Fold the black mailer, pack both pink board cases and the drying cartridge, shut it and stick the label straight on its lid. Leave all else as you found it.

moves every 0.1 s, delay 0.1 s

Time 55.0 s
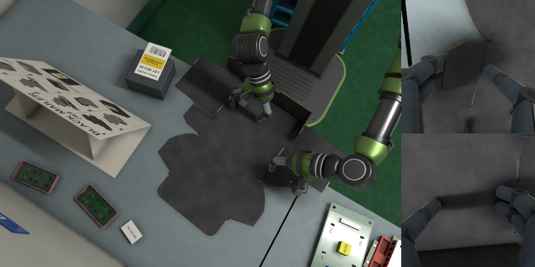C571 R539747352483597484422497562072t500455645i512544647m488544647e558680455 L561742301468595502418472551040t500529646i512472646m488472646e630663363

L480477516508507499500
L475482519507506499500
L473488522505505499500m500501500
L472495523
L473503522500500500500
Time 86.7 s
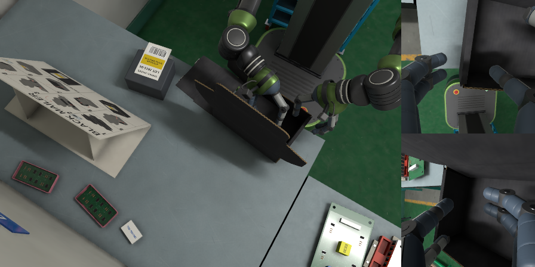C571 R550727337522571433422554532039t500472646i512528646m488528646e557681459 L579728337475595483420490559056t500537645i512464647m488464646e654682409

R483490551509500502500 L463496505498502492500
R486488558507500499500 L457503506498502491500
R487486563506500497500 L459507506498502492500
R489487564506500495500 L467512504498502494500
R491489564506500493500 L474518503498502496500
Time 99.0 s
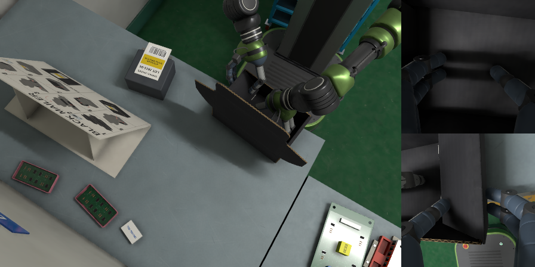C571 R536739370485586451422520559046t500467645i512530646m488531646e568681483 L556747339489597480421503562058t500538645i512463647m488463646e638679396

R499503498504501499500t500504499i500497500m500496500
R498505496511503498500t500505499i500496500m500495500 Lt500506501
R497507496514504499500
R496507497513505502500t500505500i500496500
R496507499511505505500t500505499i500495499m500494499 Lt500506501
R496507500509505507500t500506499i500494499m500493499
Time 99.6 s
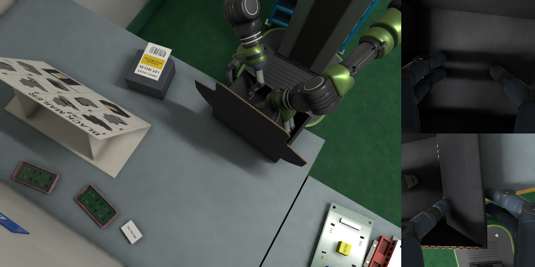C571 R535741370484591462424514564041t500470645i512528646m488529646e566682479 L556747339489597480421504562058t500538646i512463647m488463647e638679396

R497507500508504508500t500506499i500494499m500493499
R497506500508504508500t500506499i500495499m500494499
R496506501508504508500t500507499i500494499m500494499
R496505501508505508500t500507499i500494499m500494499
R496505501506504506500t500507499i500494499m500493499
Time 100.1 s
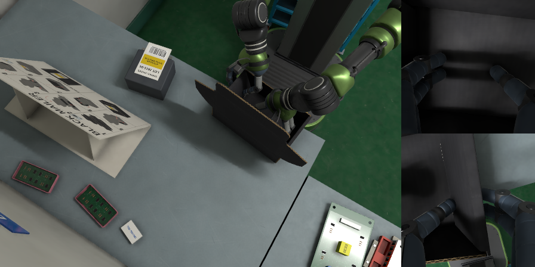C571 R534743370473593474428498569028t500477643i512521645m488522645e564682477 L556747339488597480421503562058t500538646i512463647m488463647e638679396

R496504502t500507499i500494499m500493499
R495503504500500500500t500508499i500494499m500493499
R494503505496497495500t500509498i500494499m500493498
R494503506492495492500t500511497 Lt500505500m500493501
R494503506490494489500t500512497i500495499m500494498
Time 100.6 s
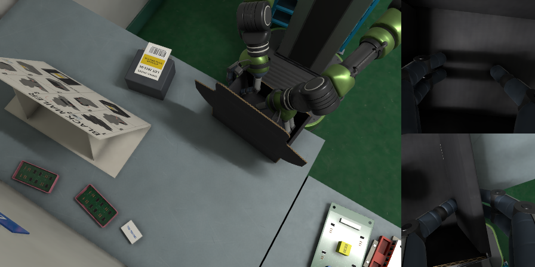C571 R533744371471593477429495570021t500478644i512516645m488517645e565682477 L556747339488597480421503562058t500539646i512463647m488464647e638679396

R494502506489494489500t500513496i500495498 Lt500504500
R495502505489494488500t500515495
R496501505489494488500t500517494 Lm500492502
R496500505489494488500t500518493
R496499505489494488500t500519493i500496499m500496499
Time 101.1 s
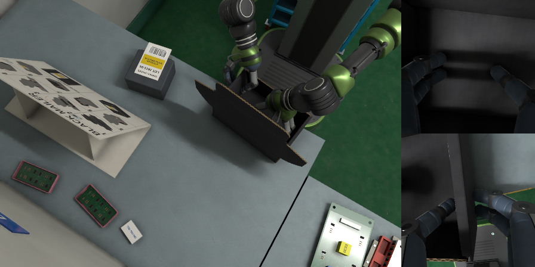C571 R532744372488591461424517563019t500477645i512513643m488514644e567682478 L556747339488597480421503562058t500539645i512463647m488464646e638679396

R496499506489493488500t500520492 Lt500503501
R497499505493496493500t500521492i500496499m500495499
R498500503501501501500i500495499 Lm500492502
R499500501508505509500t500522491
R500501500511507513500t500523490i500494498m500495498 Lm500492502
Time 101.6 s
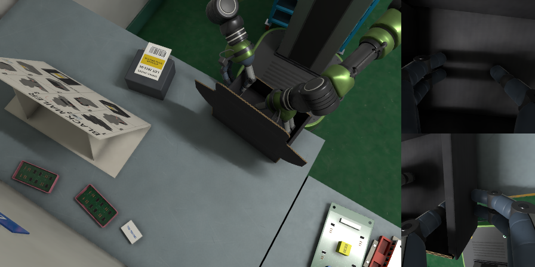C571 R532744372499588453423530556018t500477645i512512643m488513644e567682477 L556747339489597480421503562058t500539645i512463647m488463646e638679396

R500501500510506511500t500524490m500494498
R499501501506504507500i500492497m500493497
Ri500491496m500491497
Rt500523490i500489495m500490496 Lt500503501
Rt500524490m500489496 Lm500491502
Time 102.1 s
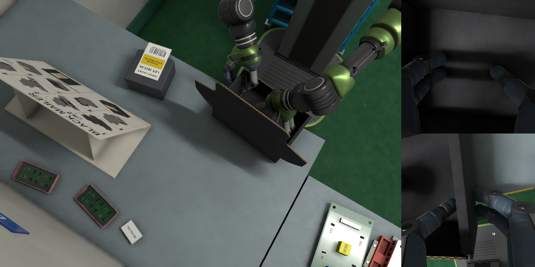C571 R532744372485592463424513564018t500479644i512513644m488515645e566682479 L556747339488597480421503562058t500538646i512463647m488463646e638679396

Rt500525489i500488494m500489495
R497502503500500500500i500487494m500488495
R496502504497498497500t500526489
R496502504494496493500t500526488i500486494m500487495 Lt500503500
R495501505492495491500t500527487i500486493m500487494
R495501505490495489500t500528487m500487494
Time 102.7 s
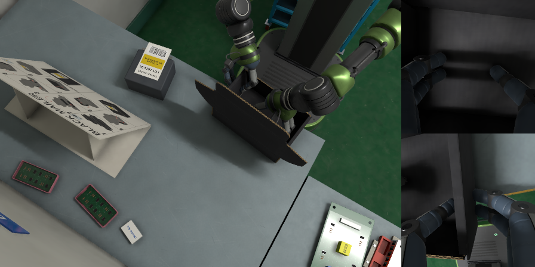C571 R532744372491590458423521561016t500479644i512512643m488513644e567682478 L556747339488597480421503562058t500538646i512463647m488463646e638679396

R496500505490494489500
R496499505489494489500
R497498505489494489500t500526487i500485493m500486495
R497498505489494488500t500524488i500485493m500486495
R497497505488493487500t500522489i500484493
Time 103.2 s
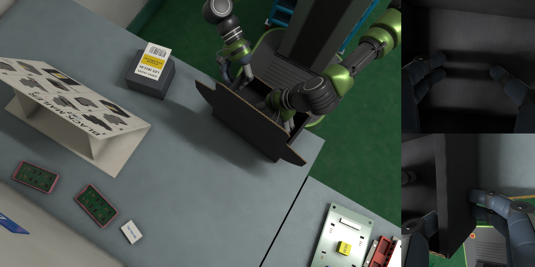C571 R531744372507585447423538552006t500486642i512509642m488510643e566682476 L555747339489597480422504562058t500538645i512463647m488463646e638679396

R497497505487493486500
R497497505486493487500t500524487i500485493
R497497504487494488500t500526486i500486494m500487496
Lm500492502
R499496503494497494500 Lt500503501
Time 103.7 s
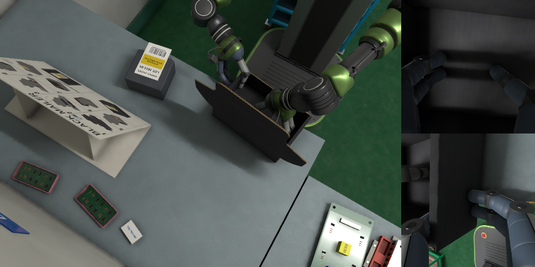C571 R531744373522575438426554539010t500483644i512509642m488511642e563682471 L556747339489597480421504562058t500538645i512463647m488463646e638679397

R500496503498500499500
R500497502502502503500
R501497501505504506500
R502497500507505507500
R502498500508506509500
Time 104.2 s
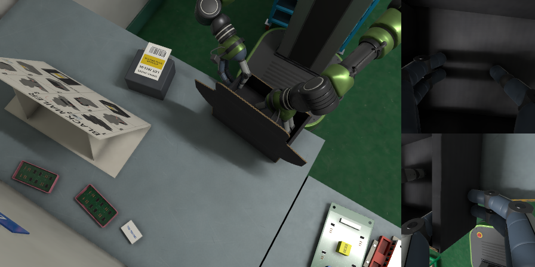C571 R531744373513582444424545547007t500485644i512508643m488510644e565682474 L555747339489597480422504562058t500538645i512463647m488463647e638679396

R502499499508506509500i500485492
R501499500
R500499500502502503500
hold
hold
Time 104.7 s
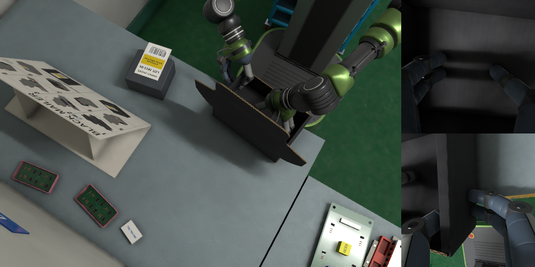C571 R531744373503586450423534554005t500487643i512508643m488510644e567682477 L555747339489597480422504562058t500538645i512463647m488463647e638679396

hold
Rt500520489i500486493m500488495 L499493501500500501500t500496501i500505500m500502501
R500501500t500515493i500490495m500493497 L496478502501501503500t500488500i500512500m500511500
Rt500512495i500492496m500496498 L491470503502502508500i500512500m500512500
R501501500500500500500t500509497i500494498m500497499 L488469506504503513500i500507500m500513499
Rt500507498i500496499m500499500 L487478508506504518500t500494500i500506500m500506500
R500501500t500506498i500497499m500499500 L486485508507505521500t500498499i500502499m500502499
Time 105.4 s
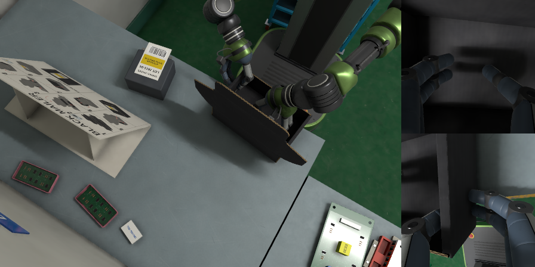C571 R531744373503586450423534554006t500486643i512508643m488511644e567682477 L553740340482597482423497563036t500527646i512474647m488473647e639679397

Rt500508498i500495499m500498500 L485489508507505523500t500493499i500506499m500504499
Rt500507498 L485491508507506523500t500498499i500502499m500502499
L485491508508506523500t500495499i500504499m500505499
Rm500498500 L485491508508506524500t500501501i500499501m500500501
L485491507508505524500t500502501i500499501
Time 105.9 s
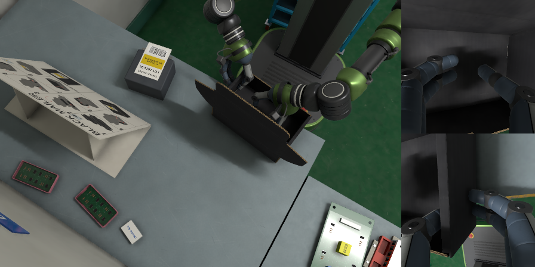C571 R531744373503587450423534554006t500486644i512508643m488511645e567682477 L546735343453588494433468567025t500521645i512479646m488478646e642680398

L485492508508505524500
L485492507508505523500
L485492508508505523500
L482492509507505523500
L478493512507505521500
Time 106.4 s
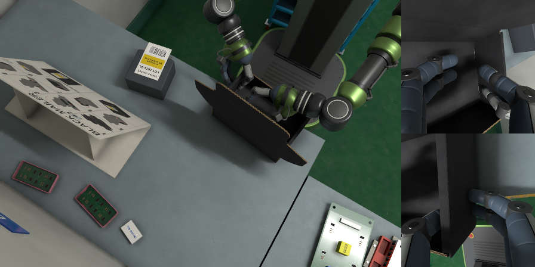C571 R531744373503587450423534554006t500486644i512508643m488511645e567682477 L538731347425565509455440566028t500523645i512478647m488478647e640678393

L469497518505504516500
L463502523
L470503520501501504500
L482502512
L494501505500500501500
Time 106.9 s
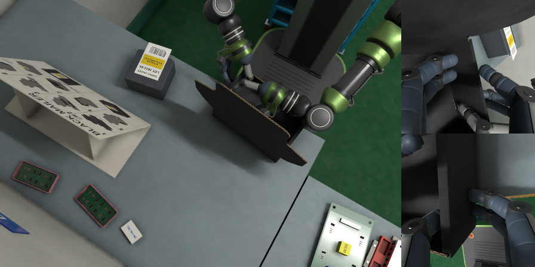C571 R531744373503587450423534554006t500486644i512508643m488511645e567682477 L527730353415551515469430564028t500523645i512478647m488478647e633676389

hold
hold
hold
L500504501
L500508501
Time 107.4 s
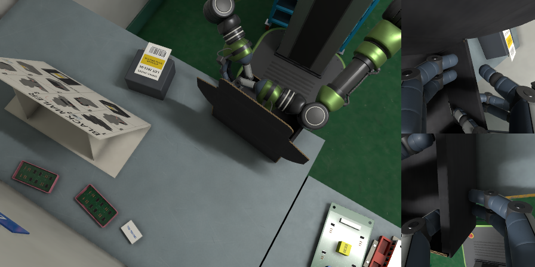C571 R531744373503587450423534554006t500486644i512508643m488511645e567682477 L525730354415550515470429564028t500523645i512478647m488478647e632676389

L500512500
L501513500
R501502500 L501514500
R501503500 L501513500
R501504500 L502512500
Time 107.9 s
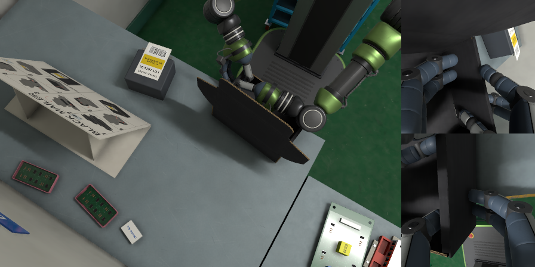C571 R531744373503587450423534554006t500486644i512508643m488511645e567682477 L525734354415550515470429564029t500524646i512478647m488478647e630674387

R500505499 L502513501t500496500
L501513501t500494499
L501513502t500491499
L501512502t500488498
R501503499 L501511503t500486498
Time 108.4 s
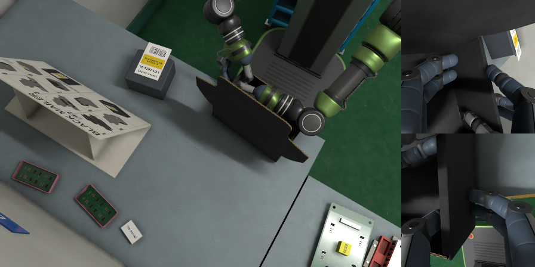C571 R531745373503587450423534554006t500486644i512508643m488511645e566682476 L525736353414549516471428564037t500532647i512478647m488478647e628672384

Lt500484497
Rt500506498 Lt500482497
Lt500481496
Lt500479496
Rt500514494i500490496m500492497 L499501503t500478495
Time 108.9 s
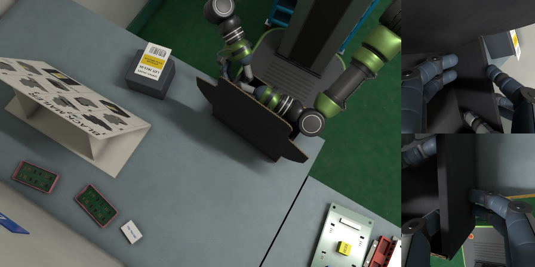C571 R531745373503587450423534554006t500486644i512508643m488511645e566682476 L525736353414548516472428563036t500531646i512478647m488478647e627672383

R500500500t500524488i500483492m500484493 L498484504t500477495
Rt500526485i500481490m500482492 L498474504t500477495
L501472503498499497500t500482495
R501498498t500526486 L509475502496498495500t500497499
R502497495i500481490 L519482502493497492500t500511503
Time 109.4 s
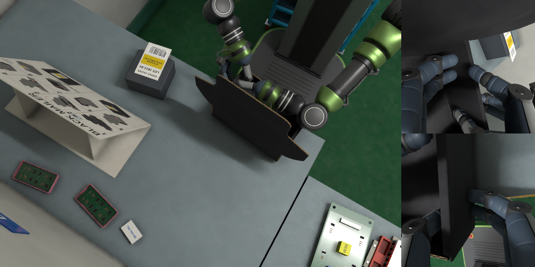C571 R531745373503587450423533554004t500487643i512508643m488509644e567682477 L525729354416552514468430564013t500508642i512478647m488478647e634677391

R504496489499498500500 L528485501490496489500t500514504
R505497483499497500500t500520490i500484493m500487495 L534487500488495486500t500511503
R507498477499496500500t500516493i500487494m500490496 L537487500487494485500t500506501
R508499472500495500500 L537486500487493484500
R509499469500494500500 L537486500486493483500
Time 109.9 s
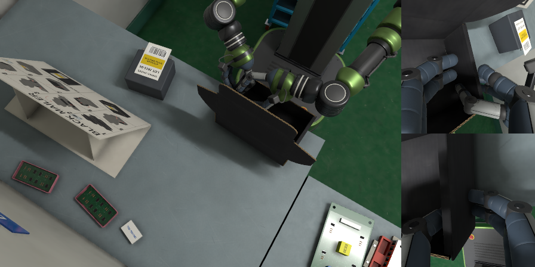C571 R533744367504587450421533551005t500487644i512508643m488510645e564682474 L537724354425566502454446571027t500522646i512478647m488478647e644680401

R510499468500494500500 L537487500486494483500
R510499470499494499500 L531489500488495486500
R509498473499495499500 L521493500
R507499479499496499500
R504501486
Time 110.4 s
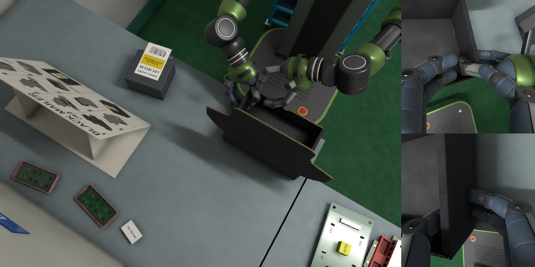C571 R536744354508587451417534545005t500487644i512508643m488510645e558682464 L549720353439578485440468574028t500523646i512478647m488478647e653682410

R502503492
R501502497500499500500
hold
Rt500519491i500486494m500488495
Rt500518492i500487495m500489496
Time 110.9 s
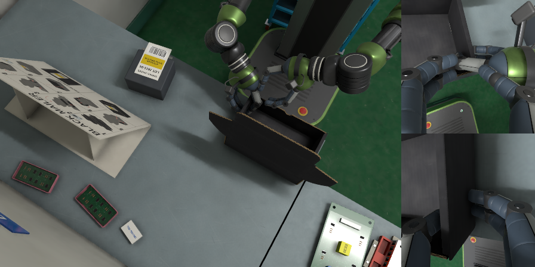C571 R537745352509587451417534544005t500487644i512508643m488510645e557681461 L550720353440578485440468574027t500523645i512478647m488478647e654682411

R501500500i500487494 Lt500501500
Rt500513494i500490496m500492497
Rt500505498i500496499m500497499
Rt500499500i500501500m500501500
Rt500498500i500502500m500502500
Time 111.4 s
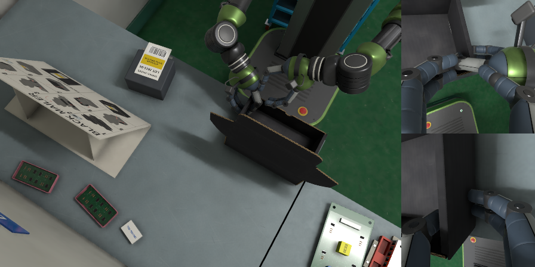C571 R537745352509587451417534544007t500485645i512508643m488511645e557681461 L550720353440578485440468574027t500522645i512478647m488478647e654682411

Rt500497500i500504500m500503500 Lt500502501
Ri500503500
Rm500502500
Ri500502501m500503500
Rt500499500i500504502m500504501
Rt500498501i500506503m500504501 Lt500502500
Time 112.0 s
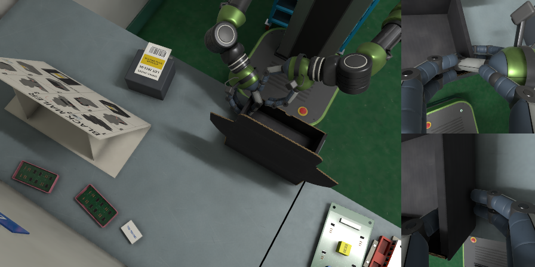C571 R537745351510586451417534543014t500482645i512512644m488515645e557681460 L550720353440578485440468574028t500523646i512478647m488478647e654682411

Rm500503501
Ri500504502m500502501
Rt500499500
Rm500501500
Ri500501500
hold
hold
R501499502
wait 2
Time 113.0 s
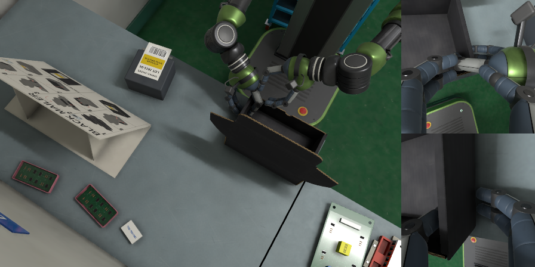C571 R537745351510586451417534543021t500480645i512519647m488519646e557681461 L550720353440578485440468574028t500523645i512478647m488478647e654682411

hold
R502480500502503506500 L505498507500499500500t500506501i500496500m500496500
R503460499505505511500 L509497513499498500500t500516500i500487500m500488500
R503445498507506514500 L513497518499497500500t500528499i500479500m500480500
R504439497507507515500 L514500521499496500500t500542499i500476500m500477500
